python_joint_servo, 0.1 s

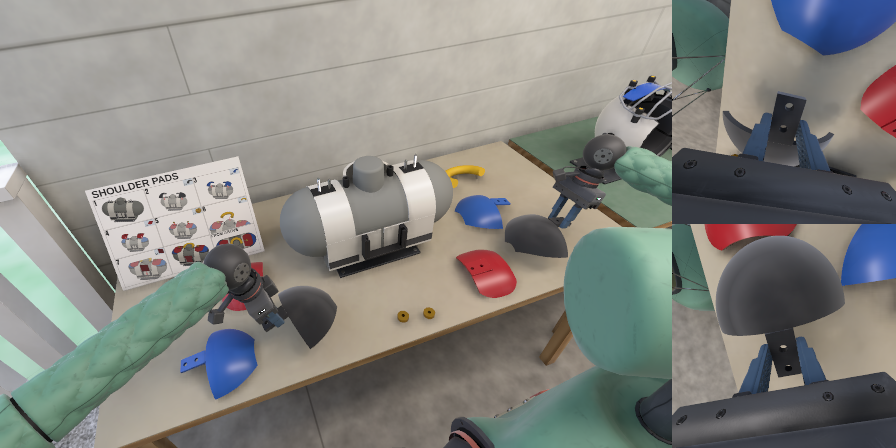R joints 13 79 -6 120 99 -95 -56, 564 -488 105, -4 28 -96, 100 1 -4, 31. L joints 120 79 -122 133 102 -71 -29, 540 336 110, 1 -28 -96, 98 18 -4, 31. Torso joints 476. Base. Camera 25 316 827, 71 -20 -67, -32 -95 -6
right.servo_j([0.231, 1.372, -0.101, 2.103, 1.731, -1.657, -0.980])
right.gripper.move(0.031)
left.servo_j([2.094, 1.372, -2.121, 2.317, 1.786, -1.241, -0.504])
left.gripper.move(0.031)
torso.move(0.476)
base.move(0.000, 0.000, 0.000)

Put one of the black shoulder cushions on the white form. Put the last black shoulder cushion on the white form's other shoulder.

right.servo_j([0.395, 1.308, -0.190, 2.103, 1.712, -1.742, -0.758])
right.gripper.move(0.022)
left.servo_j([2.121, 1.368, -2.090, 2.304, 1.822, -1.290, -0.351])
left.gripper.move(0.022)
